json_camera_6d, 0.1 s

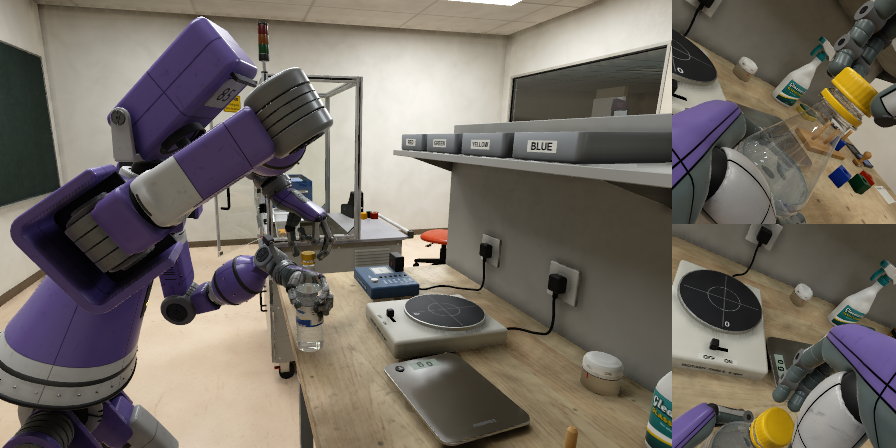R -57 59 838, 0 98 22, 97 5 -24, 40, tips 15 19 124, 23 73 125, 6 74 125, -10 40 66. L -60 169 834, 0 46 -89, -100 0 0, 25, tips 16 -28 122, 21 -69 124, 5 -66 124, -12 -74 120. Camera 459, 0 -98 -21
{"right": {"position": [-0.057, 0.059, 0.838], "rotation": [0.244, -0.210, 0.947, 0.970, 0.052, -0.239], "gripper": 0.040, "thumb": [0.015, 0.019, 0.124], "index": [0.023, 0.073, 0.125], "middle": [0.006, 0.074, 0.125], "ring": [-0.010, 0.040, 0.066]}, "left": {"position": [-0.060, 0.169, 0.834], "rotation": [0.002, -0.890, -0.456, -1.000, -0.002, -0.002], "gripper": 0.025, "thumb": [0.016, -0.028, 0.122], "index": [0.021, -0.069, 0.124], "middle": [0.005, -0.066, 0.124], "ring": [-0.012, -0.074, 0.120]}}

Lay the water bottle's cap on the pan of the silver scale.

{"right": {"position": [-0.057, 0.060, 0.837], "rotation": [0.282, -0.208, 0.937, 0.959, 0.060, -0.275], "gripper": 0.034, "thumb": [0.015, 0.024, 0.124], "index": [0.023, 0.069, 0.125], "middle": [0.006, 0.069, 0.125], "ring": [-0.010, 0.040, 0.066]}, "left": {"position": [-0.060, 0.173, 0.835], "rotation": [0.007, -0.888, -0.459, -1.000, -0.006, -0.003], "gripper": 0.009, "thumb": [0.014, -0.056, 0.113], "index": [0.020, -0.051, 0.120], "middle": [0.005, -0.057, 0.120], "ring": [-0.011, -0.067, 0.119]}}
